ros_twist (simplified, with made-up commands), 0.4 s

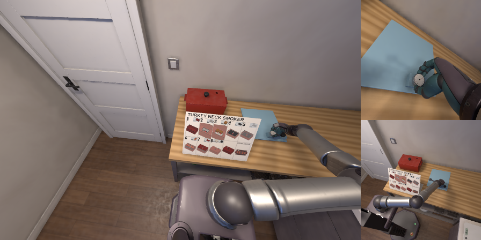R 541 -439 51, 0 0 -100, 97 -25 0, 31, tips 15 24 124, 24 70 125, 6 70 125, -10 42 56, -22 42 51. Base. Camera 16 160 792, 60 8 -80, 13 -99 0

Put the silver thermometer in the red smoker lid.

twist: {linear: {x: -0.001, y: 0.002, z: 0.062}, angular: {x: 0.00, y: 0.00, z: 0.00}}
gripper: {position: 0.017}
thumb: {thumb_x: 0.000, thumb_y: 0.000, thumb_z: 0.000}
index: {index_x: 0.000, index_y: 0.000, index_z: 0.000}
middle: {middle_x: 0.000, middle_y: 0.000, middle_z: 0.000}
ring: {ring_x: 0.000, ring_y: 0.000, ring_z: 0.000}
little: {little_x: 0.000, little_y: 0.000, little_z: 0.000}
cmd_vel: {linear: {x: 0.000, y: 0.000}, angular: {z: 0.000}}
